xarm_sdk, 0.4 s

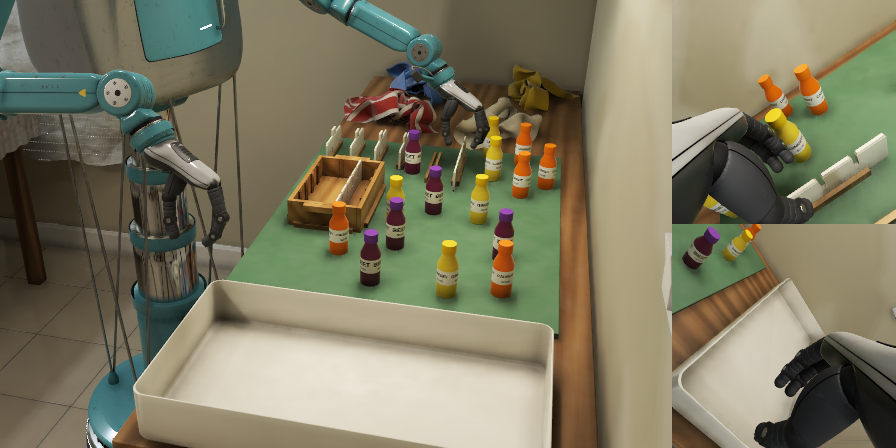R 463 -327 1001, 9 -24 -97, 94 35 0, 42, tips 15 18 124, 21 75 126, 4 75 126. L 463 503 889, 8 -19 -98, -92 -38 0, 42, tips 15 -18 124, 22 -75 126, 4 -75 125. Base. Camera 1270 -1045 1560, -53 71 -46, 80 60 0
right.set_servo_cartesian([463.2, -326.9, 1001.3, -180.0, 15.0, 110.2])
right.set_gripper_position(371)
right.move_thumb(15.3, 18.3, 124.5)
right.move_index(21.1, 74.9, 125.7)
right.move_middle(4.2, 75.5, 125.6)
left.set_servo_cartesian([462.9, 502.6, 888.8, 179.8, -12.1, -67.5])
left.set_gripper_position(369)
left.move_thumb(15.3, -18.4, 124.2)
left.move_index(21.6, -75.0, 125.6)
left.move_middle(4.4, -75.2, 125.1)
base.move(0.0, 0.0, 0.0)

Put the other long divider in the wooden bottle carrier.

right.set_gripper_position(375)
right.move_thumb(15.4, 18.0, 124.5)
right.move_index(21.0, 75.1, 125.9)
right.move_middle(4.2, 75.7, 125.6)
left.set_servo_cartesian([463.0, 502.6, 885.9, 180.2, -12.1, -67.4])
left.set_gripper_position(370)
left.move_thumb(15.5, -18.5, 124.3)
left.move_index(21.6, -75.1, 125.5)
left.move_middle(4.4, -74.8, 125.0)
base.move(-0.1, 0.1, 0.0)
